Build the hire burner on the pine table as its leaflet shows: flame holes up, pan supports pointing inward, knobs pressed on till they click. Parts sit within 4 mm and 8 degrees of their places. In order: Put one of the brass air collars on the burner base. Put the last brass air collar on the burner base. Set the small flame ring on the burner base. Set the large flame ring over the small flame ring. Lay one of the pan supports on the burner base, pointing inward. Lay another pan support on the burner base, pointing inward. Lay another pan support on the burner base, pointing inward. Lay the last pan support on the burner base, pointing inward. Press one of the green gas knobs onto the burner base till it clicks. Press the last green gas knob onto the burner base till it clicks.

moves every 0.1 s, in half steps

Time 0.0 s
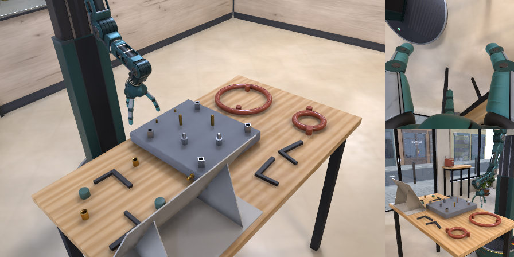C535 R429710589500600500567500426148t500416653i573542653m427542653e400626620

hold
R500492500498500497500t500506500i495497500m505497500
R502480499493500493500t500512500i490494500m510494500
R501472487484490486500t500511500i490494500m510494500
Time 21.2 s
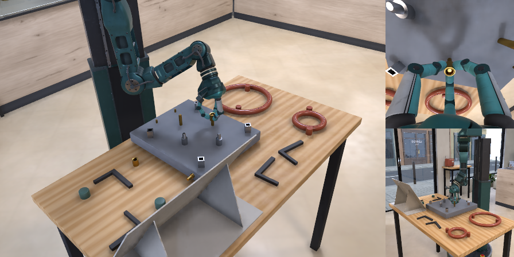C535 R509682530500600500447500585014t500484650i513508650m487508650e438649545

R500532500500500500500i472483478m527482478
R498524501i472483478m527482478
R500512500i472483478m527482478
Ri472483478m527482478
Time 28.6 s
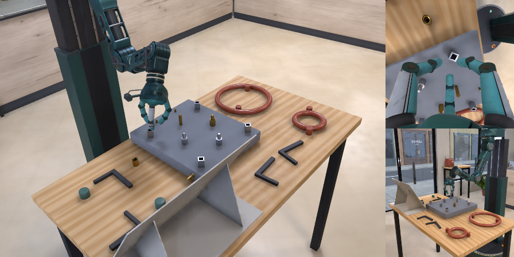C535 R455675511487599504509497600036t500474652i523513652m477513652e427641576

R436528401497518488500
R431538409492520484500
R432546422489520483500
R452552450493514488500
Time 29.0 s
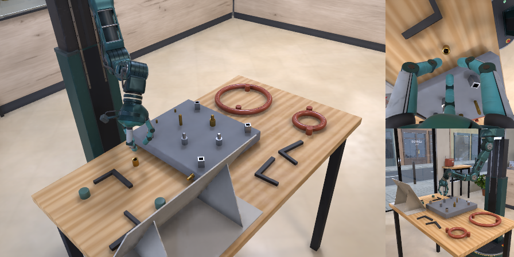C535 R441684493498600502523499597036t500474652i523513652m477513652e421640568

R477554479494506494500
R496554493
R500554500
R502544499
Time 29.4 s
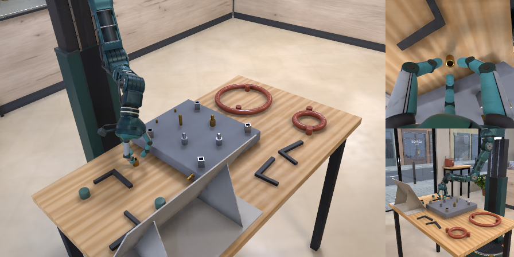C535 R440695491500600500524500597036t500474652i523513652m477513652e419640569

R500536500
R500522500
R501514502
R501508502
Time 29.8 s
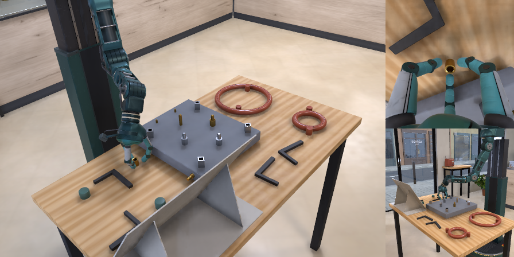C535 R440699491500600500524500597036t500474652i523513652m477513652e419640569

hold
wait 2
Rt500505500i495497500m505497500
Rt500510500i491495500m508495500
Rt500507497i491495496m509495496
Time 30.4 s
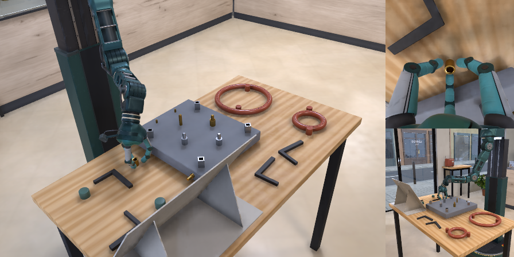C535 R440700491500600500524500597028t500478652i520511653m481511653e419640569

Rt500501500i499499500m501499500
Rt500499500i499500500m501499500
Rt500511496i487492494m513492494
Rt500522489i473485483m526485483
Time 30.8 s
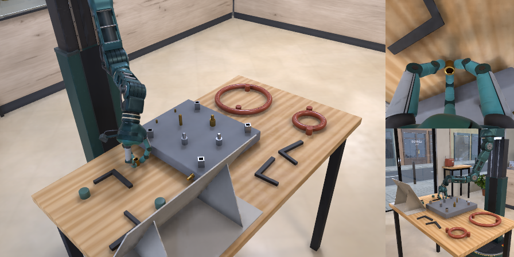C535 R440700491500600500524500597018t500482651i515509651m486508651e419640569

Rt500527484i468481474m532482474
R500486500t500525485i470482476m530483476
R501462502t500524486i471483478m529483478
R517438508t500523486m528484478
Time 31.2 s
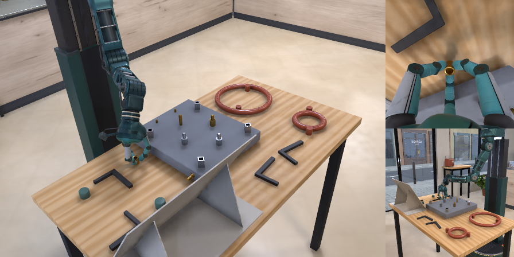C535 R440698491500600500524500597014t500484651i513508651m487508650e419641569

R544422525499498503500t500523487i472484479m528484479
R569420542500496504500
R584434556500494504500
R586448566501490502500
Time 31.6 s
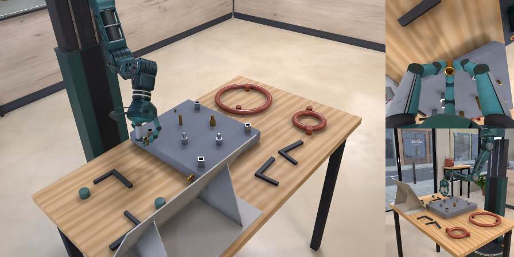C535 R452681499498600499522501598014t500484651i513508651m487508650e424640571

R584456577501488502500t500522487m527484480
R578462588502484499500
R574468593502480499500
R570476598502478496500
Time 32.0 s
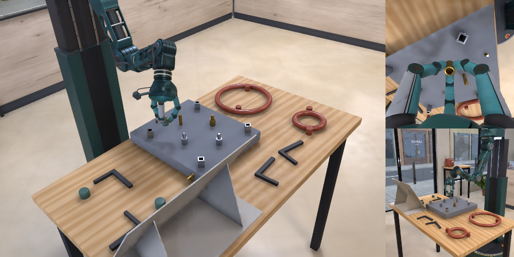C535 R467674514498600499512502599014t500484651i513508651m487508650e429641578

R569484599502476496500
R553500580503480498500
R529516546
R510522515
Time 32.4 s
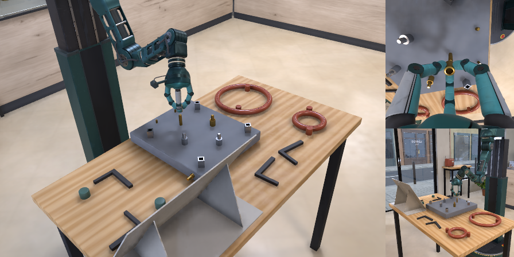C535 R479672533499600499498501600014t500484651i513508651m487508650e430643585

R500514500502500499500
R499504498
hold
hold
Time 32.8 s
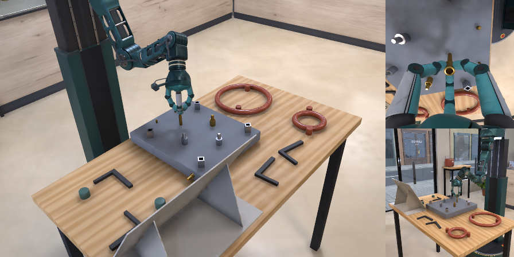C535 R479674533500600500498500600014t500484651i513508651m487508650e430643586

R497502499
R494504499501500497500
R497506499
R500508500
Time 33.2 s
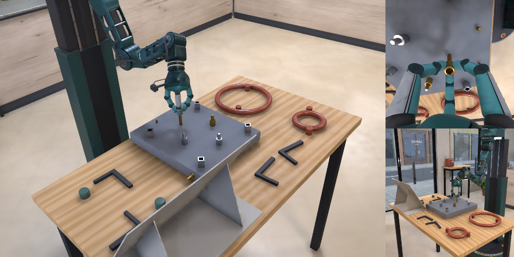C535 R479675533501600500498500600014t500484651i513508651m487508650e429643586

R500512500
R500518500
R500524500
R500530500
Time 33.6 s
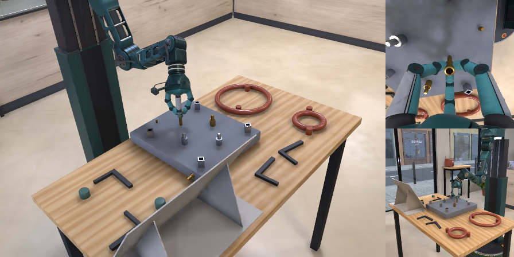C535 R479679533501600500498500600014t500484651i513508651m487508650e428644586

R498534501
R500536500
R500530500
R500524500
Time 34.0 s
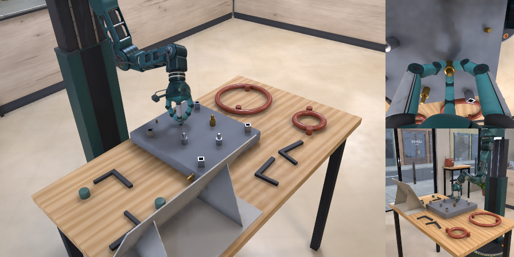C535 R479686533501600500498500600014t500484651i513508651m487508650e426645588

hold
R500504500
hold
hold
R500502500t500512494i485492491m515492491
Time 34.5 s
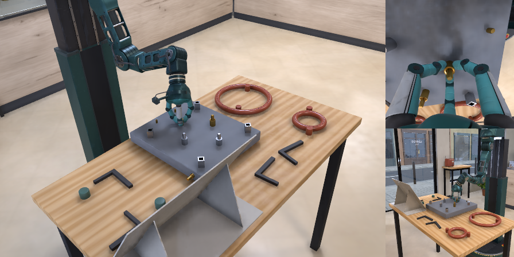C535 R479687533501600500498500600014t500484651i513508651m487508650e426645588

Rt500499500i499500500m501500500
Ri501500500m499500500
Rt500499500i501501500m499501500
R500498500t500499500i501501500m499501500
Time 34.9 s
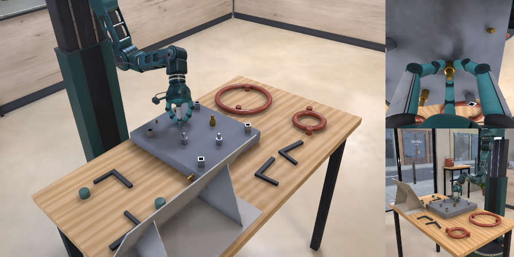C535 R479687533501600500498500600019t500481651i516509651m485509651e426645588

R500488500t500498500i502501500m498501500
R500466500t500490500i509505500m491505500
R506444501498500501500t500484501i514508501m486508501
R532438501500504504500t500480501i517510501m482510501
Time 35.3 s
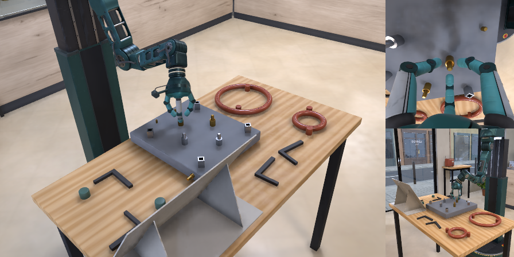C535 R479679533500600500498500600042t500469652i525514652m475514652e427644587

R563448503501510506500t500480501i518510501m482510501
R577478502501514509500t500481500i517510500m482510500
R570508503501512509500t500482500i517510500m483510500
R542516502t500482500i517510500m483510500
